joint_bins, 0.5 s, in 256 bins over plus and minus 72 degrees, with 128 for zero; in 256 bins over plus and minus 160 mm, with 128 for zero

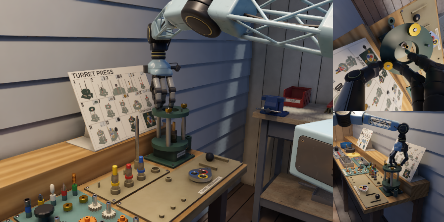R joints -20 76 -57 42 56 83 171, 970 49 235, -5 1 -100, -99 10 5, 22, tips 0 -25 176, 30 59 178, 0 20 179, -30 59 178. Torso joints 701. Camera -99 604 488, 85 -47 -24, -48 -88 2

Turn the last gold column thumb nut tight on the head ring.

128 128 128 128 128 128 128 74 128 120 129 128 128 128 128 137 129 128 128 128 128
